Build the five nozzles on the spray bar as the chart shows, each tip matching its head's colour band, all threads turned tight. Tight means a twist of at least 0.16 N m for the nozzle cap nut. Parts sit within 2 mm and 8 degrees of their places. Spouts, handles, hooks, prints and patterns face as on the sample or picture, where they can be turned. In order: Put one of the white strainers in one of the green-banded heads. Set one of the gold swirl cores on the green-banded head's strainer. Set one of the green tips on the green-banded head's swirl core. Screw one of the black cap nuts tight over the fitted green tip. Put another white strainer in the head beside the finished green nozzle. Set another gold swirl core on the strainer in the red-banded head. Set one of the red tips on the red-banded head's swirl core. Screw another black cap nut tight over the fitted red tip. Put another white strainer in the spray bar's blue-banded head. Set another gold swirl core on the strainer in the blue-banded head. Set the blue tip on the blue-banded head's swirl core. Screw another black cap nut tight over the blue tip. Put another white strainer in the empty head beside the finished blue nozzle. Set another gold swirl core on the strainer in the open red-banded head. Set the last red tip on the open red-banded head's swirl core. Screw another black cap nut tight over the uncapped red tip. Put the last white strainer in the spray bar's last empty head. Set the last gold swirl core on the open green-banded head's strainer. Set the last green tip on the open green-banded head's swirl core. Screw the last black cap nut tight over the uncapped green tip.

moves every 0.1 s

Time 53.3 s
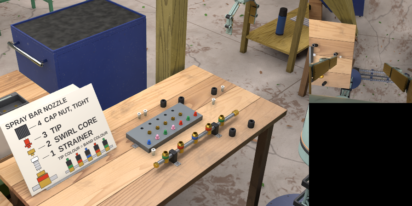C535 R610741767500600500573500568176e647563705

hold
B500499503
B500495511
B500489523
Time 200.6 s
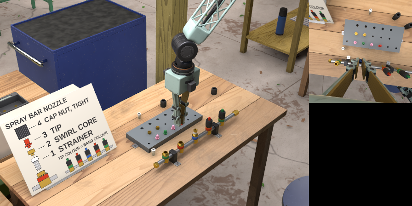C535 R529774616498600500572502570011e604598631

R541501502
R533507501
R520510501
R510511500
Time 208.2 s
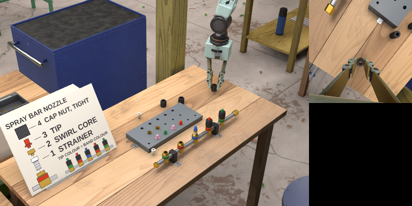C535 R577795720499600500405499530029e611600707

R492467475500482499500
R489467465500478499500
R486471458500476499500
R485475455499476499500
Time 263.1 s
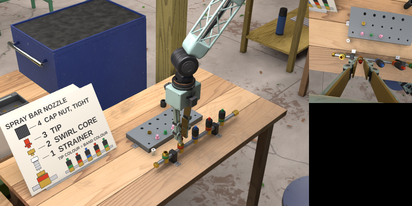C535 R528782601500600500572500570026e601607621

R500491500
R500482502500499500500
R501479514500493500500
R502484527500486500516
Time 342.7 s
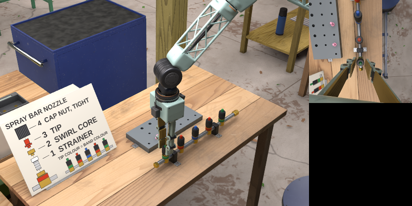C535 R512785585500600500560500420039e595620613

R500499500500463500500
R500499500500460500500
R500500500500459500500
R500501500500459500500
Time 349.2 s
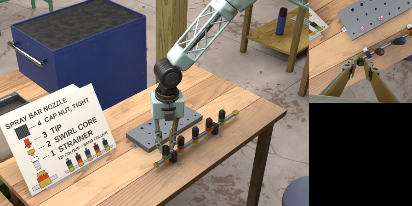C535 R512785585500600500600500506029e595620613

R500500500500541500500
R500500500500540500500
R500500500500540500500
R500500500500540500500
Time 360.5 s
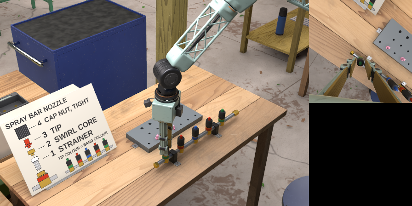C535 R512785585500600500522500597039e594621613

R500500500500460500500
R500500500500460500500
R500500500500460500500
R500500500500460500500
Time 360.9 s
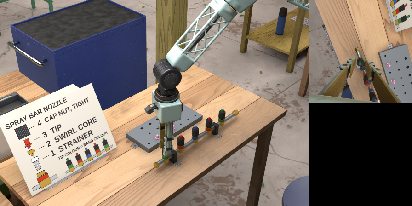C535 R512785585500600500463500593039e594621613

R500500500500459500500
R500500500500459500500
R500500500500460500500
R500499500500460500500
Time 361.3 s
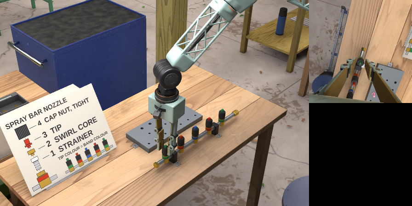C535 R512785585500600500416500555039e594621613

R500499500500460500500
R500500500500463500500
R500501500500466500500
R500500500500478500500
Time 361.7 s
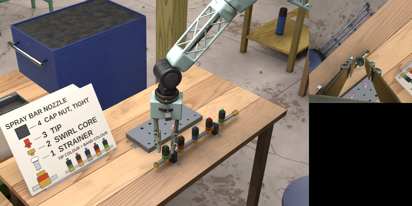C535 R512785585500600500400500505039e594621613

R500500500500491500500
hold
R500500500500500500481
hold
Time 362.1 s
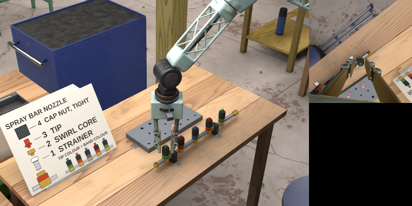C535 R512785585500600500400500501034e594621613

hold
hold
R500500500500501500500
R500500500500511500500
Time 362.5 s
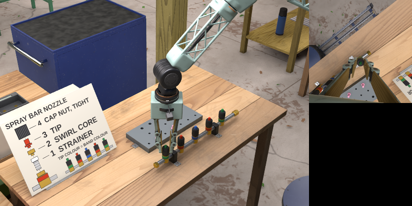C535 R512785585500600500400500503029e594621613

R500500500500525500500
R500500500500535500500
R500500500500539500500
R500500500500541500500
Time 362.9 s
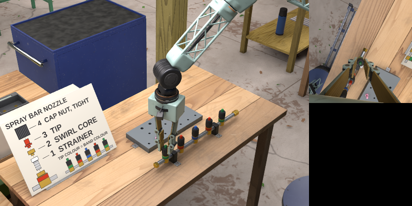C535 R512785585500600500415500553029e594621613

R500500500500541500500
R500500500500540500500
R500500500500540500500
R500500500500541500500
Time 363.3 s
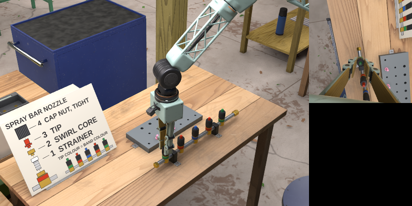C535 R512785585500600500461500592029e594621613

R500500500500541500500
R500500500500541500500
R500500500500541500500
R500500500500541500500
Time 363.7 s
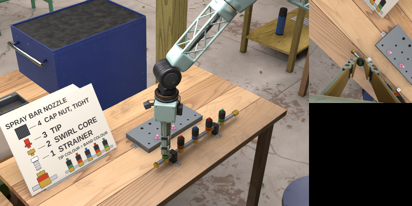C535 R512785585500600500521500598029e594621613

R500500500500541500500
R500500500500541500500
R500500500500541500500
R500500500500541500500
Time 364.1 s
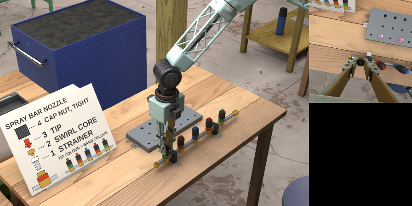C535 R512785585500600500574500567029e594621613

R500500500500540500500
R500500500500540500500
R500500500500541500500
R500500500500541500500
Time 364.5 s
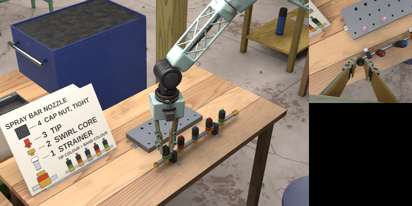C535 R512786585500600500599500513029e594621613

R500500500500541500500
R500500500500541500500
R500500500500538500500
R500500500500533500500
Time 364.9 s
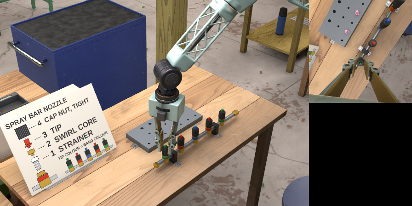C535 R512786585500600500590500457029e595621613

R500500500500522500500
R500500500500510500500
hold
hold
R500500500500501500513
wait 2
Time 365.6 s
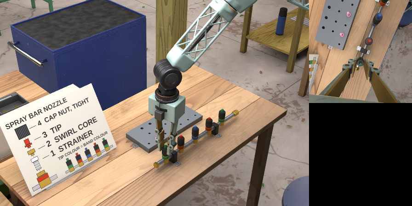C535 R512786585500600500584500446029e594621613

hold
hold
hold
R500500500500501500500
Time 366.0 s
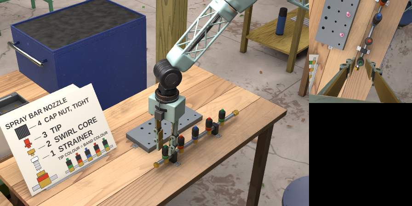C535 R512786585500600500584500445042e594621613

hold
hold
hold
R500493500
R500485500
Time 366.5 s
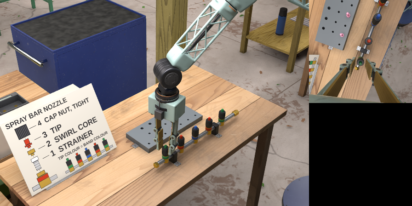C535 R512784585500600500583500445042e595620613

R500476500
R500473500
R500471500
R500469500
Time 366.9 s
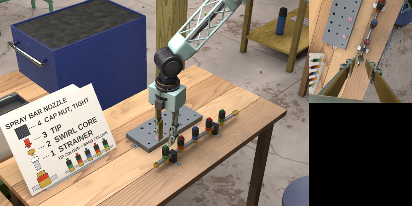C535 R512772585499600500583501445042e599613614

R500470500
R500470500
R500470500
R500471500
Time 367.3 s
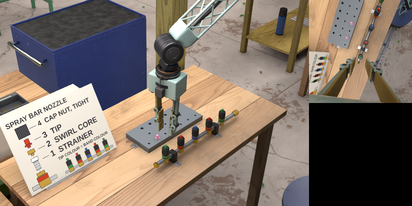C535 R512759585499600500583501445042e603606615

R500477500
R500485500
R500493500
hold
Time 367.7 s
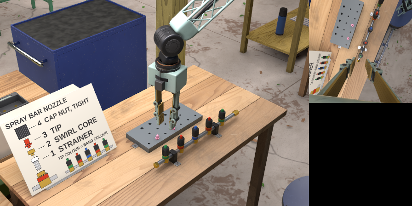C535 R512753585499600500583500445042e605603616

hold
hold
hold
hold
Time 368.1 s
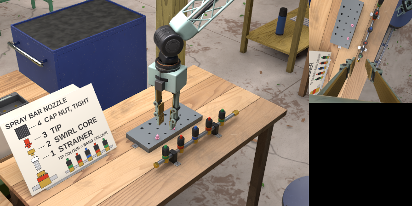C535 R512753585500600500583500445042e605603616

hold
hold
hold
hold
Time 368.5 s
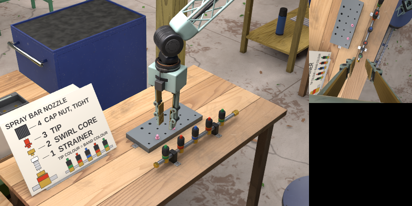C535 R512753585500600500583500445042e605603616

done
